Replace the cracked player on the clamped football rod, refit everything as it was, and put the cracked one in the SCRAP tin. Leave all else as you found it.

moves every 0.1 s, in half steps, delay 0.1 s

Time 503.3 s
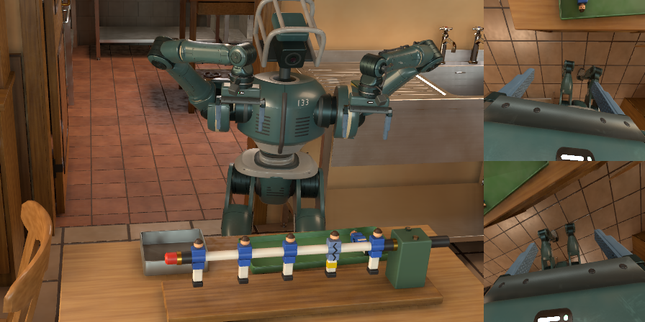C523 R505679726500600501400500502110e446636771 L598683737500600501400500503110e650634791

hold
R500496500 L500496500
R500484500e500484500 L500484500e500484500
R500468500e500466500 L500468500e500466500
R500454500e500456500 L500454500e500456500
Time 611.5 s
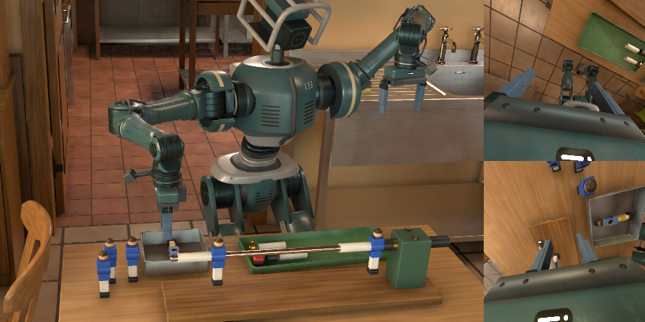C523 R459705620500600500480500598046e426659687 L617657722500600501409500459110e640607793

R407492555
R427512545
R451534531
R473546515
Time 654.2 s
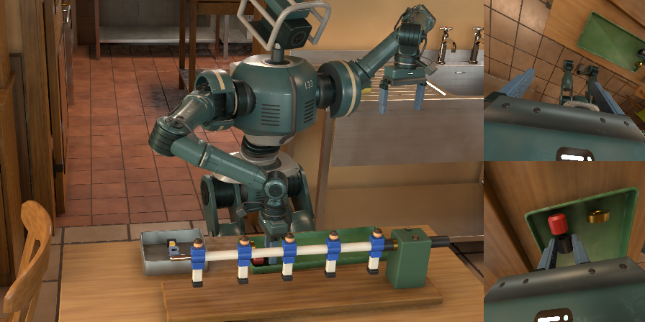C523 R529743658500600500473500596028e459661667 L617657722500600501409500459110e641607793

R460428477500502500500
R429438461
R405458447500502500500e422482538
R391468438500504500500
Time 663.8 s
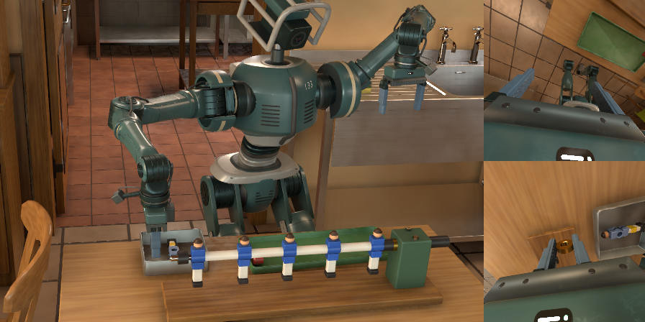C523 R457717609501600501480500598030e434656680 L617657722500600501409500459110e641607793

R526498444499500502500
R537500475
R528500494
R514500498
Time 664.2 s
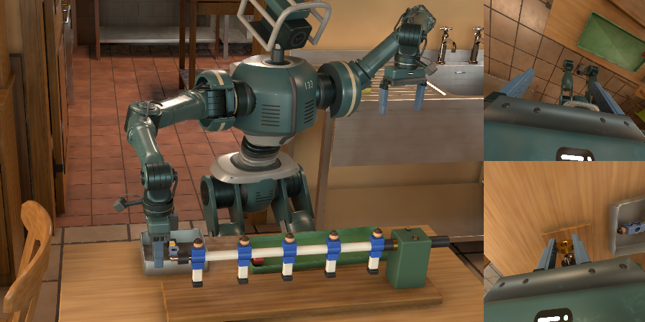C523 R462717601500600500480500598030e443656674 L617657722500600501409500459110e641607793

hold
hold
hold
R508500503
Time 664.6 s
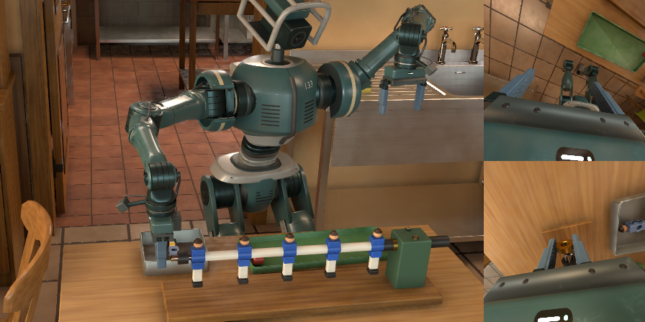C523 R463717601500600500480500598030e443656674 L617657722500600501409500459110e641607793

R515500504
R518500503
R522500504
R525500504
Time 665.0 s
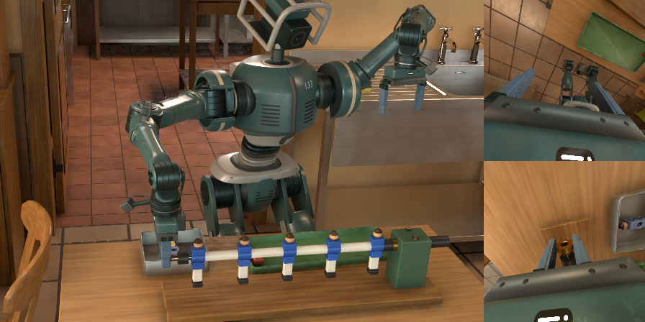C523 R466717602500600500480500598030e444655674 L617657722500600501409500459110e641607793

R528500506
R525502507
R516502505500500500514
hold
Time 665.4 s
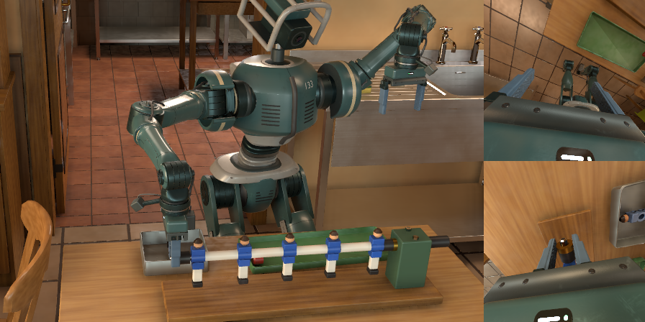C523 R471717603500600500480500598036e444655673 L617657722500600501409500459110e641607793

hold
R500500500
hold
hold
R500484500
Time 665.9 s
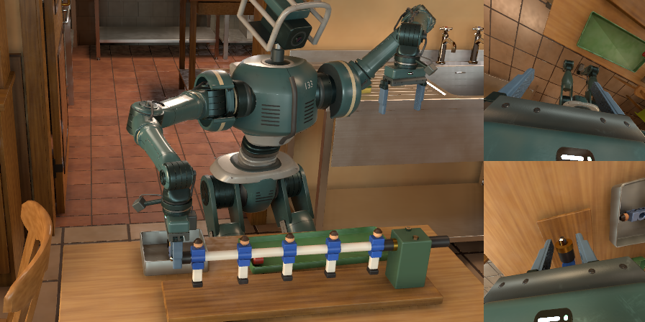C523 R471717603500600500480500598044e444655673 L617657722500600501409500459110e641607793

R500464500
R502432501
R505410504
R518412519
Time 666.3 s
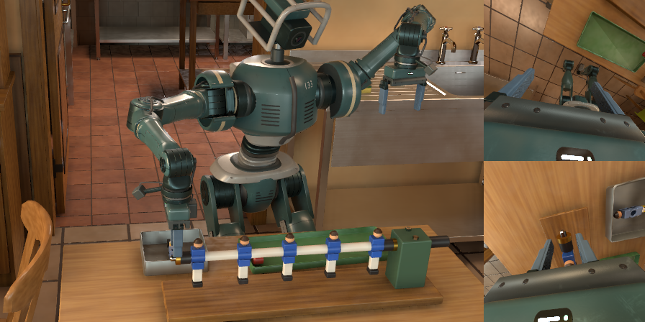C523 R472704603500600500480500598044e444651674 L617657722500600501409500459110e641607793

R535436537e489466514
R554476557500498500500e479480517
R568514573
R574540580503496500500
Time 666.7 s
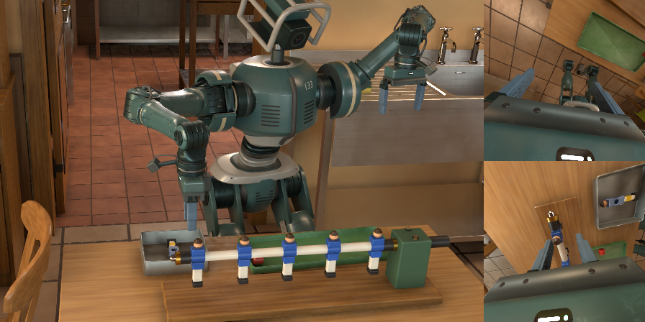C523 R482697615500600499479501598044e440647677 L617657722500600501409500459110e640607793

R576550581
R576554581501496498500
R578552583
R578552583500498500500
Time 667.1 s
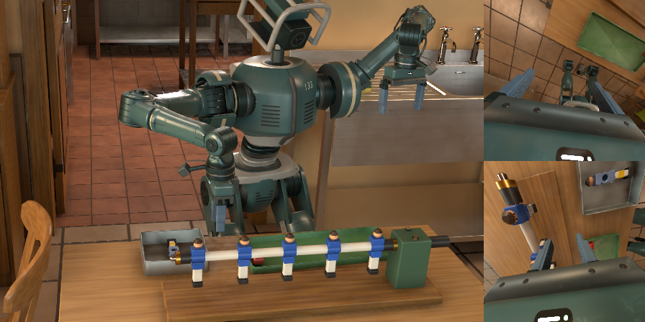C523 R498708632500600500476500597044e438650678 L617657722500600501409500459110e640607793

R577554580500496500500e522502484
R577554580501496498500
R574554577
R556560561501498498500
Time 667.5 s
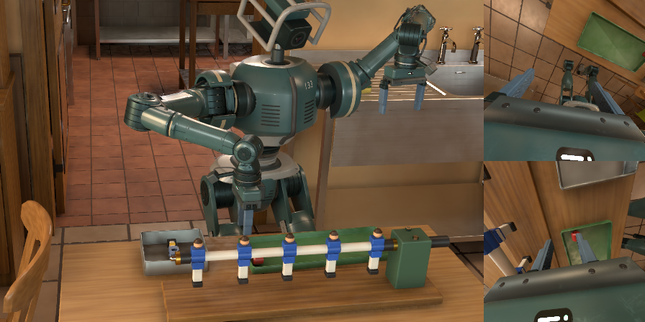C523 R515720650500600500474500597044e445651674 L617657722500600501409500459110e640607793

R538564542
R518560522
R507550508
R501532498
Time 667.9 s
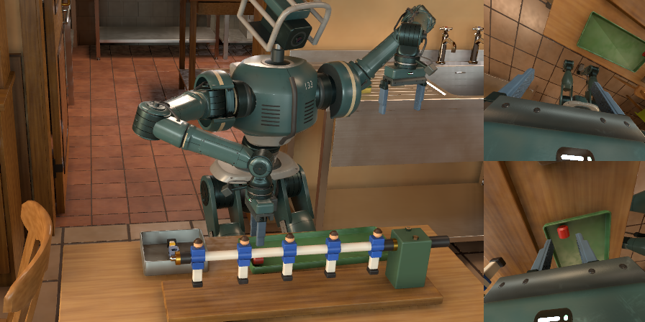C523 R520732656500600500474500596044e449655671 L617657722500600501409500459110e640607793

R500516500
hold
hold
hold
R502514497e511498496
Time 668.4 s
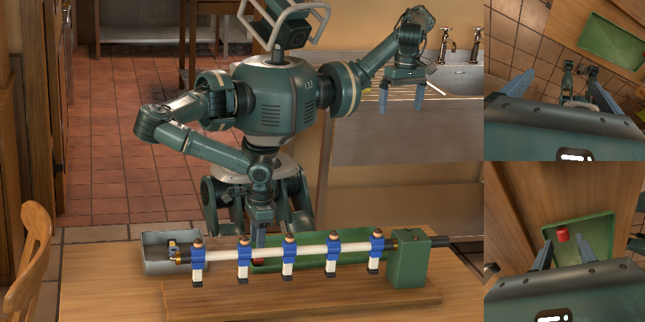C523 R520734656500600500474500596044e449656671 L617657722500600501409500459110e641607793

R506530495
R506544495
R501550498
R500538500
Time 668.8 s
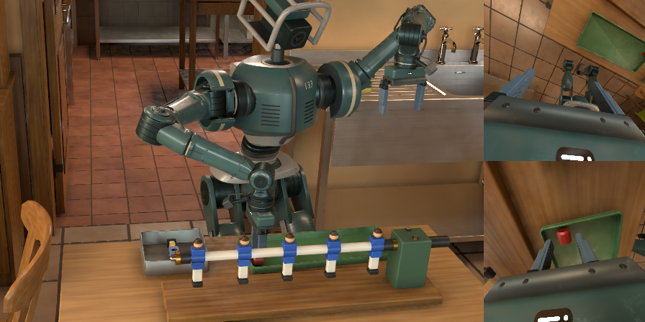C523 R521741655500600500474500596044e452659669 L617657722500600501409500459110e641607793

R500522500
R500510500
hold
hold
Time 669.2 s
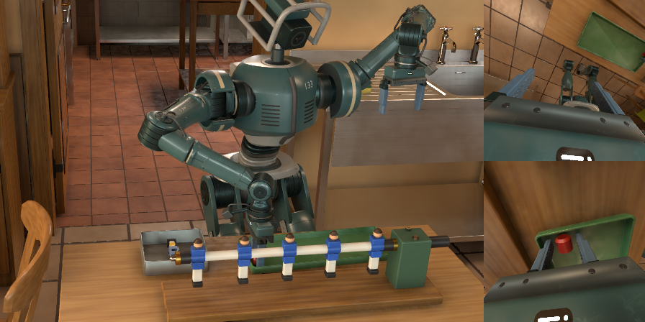C523 R521746655500600500474500596044e453660669 L617657722500600501409500459110e641607793

R500498500500500500460
R500498500500500500460
R500500500500500500462
hold
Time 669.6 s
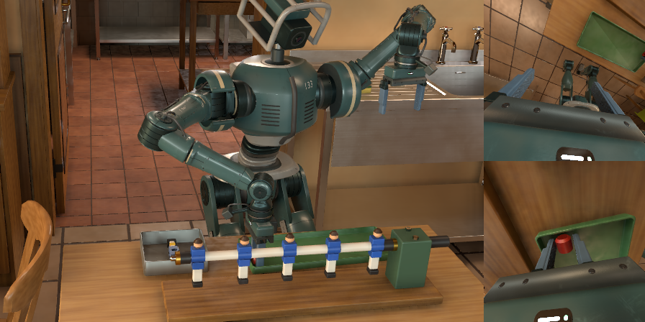C523 R521745655500600500474500596027e453660669 L617657722500600501409500459110e641607793

hold
hold
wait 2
R500484500
R498466499
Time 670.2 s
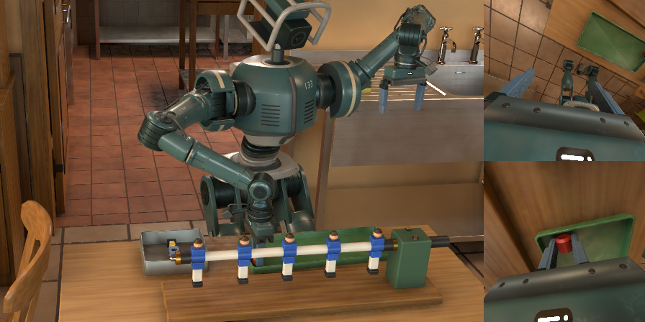C523 R521744655500600500474500596026e452660669 L617657722500600501409500459110e641607793

R487442490
R469430481
R440438464
R415454450502502501500
